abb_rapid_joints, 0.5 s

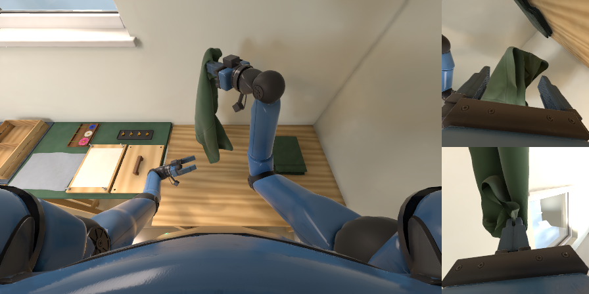R joints -17 34 131 22 -88 -6, 585 29 1477, 75 63 -21, -64 77 0, 4. L joints 23 18 34 92 -99 -95, 495 155 980, 30 -95 12, 82 19 -53, 94. Torso joints 845. Base. Head 0 57. Camera 100 0 1757, 54 0 -84, 0 -100 0
T_ROB_R: MoveAbsJ [-17.2,33.7,130.8,22.2,-87.7,-5.8], vmax, fine, tool0;
T_ROB_R: g_MoveTo 4.3;
T_ROB_L: MoveAbsJ [23.5,18.4,33.9,92.0,-98.8,-94.8], vmax, fine, tool0;
T_ROB_L: g_MoveTo 94.0;
Set_torso [845.0];
Set_base [0.0,0.0,0.0];
Set_head [0.1,57.4];

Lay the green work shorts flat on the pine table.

T_ROB_R: MoveAbsJ [-17.3,33.6,130.8,22.3,-87.5,-5.8], vmax, fine, tool0;
T_ROB_R: g_MoveTo 0.0;
T_ROB_L: MoveAbsJ [11.8,18.4,35.0,99.1,-89.5,-94.6], vmax, fine, tool0;
